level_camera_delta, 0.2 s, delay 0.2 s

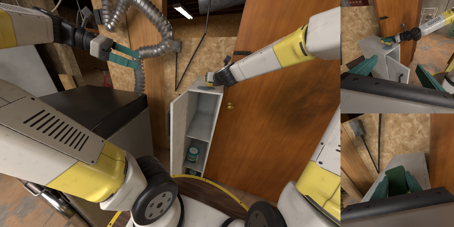R 256 172 727, 7 27 96, 100 1 -7, 46. L -141 47 512, 89 38 25, 17 23 -96, 110. Camera 1426, 0 51 86, 100 0 0

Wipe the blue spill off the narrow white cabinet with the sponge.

R481504419490533503499 L500500500500500500500
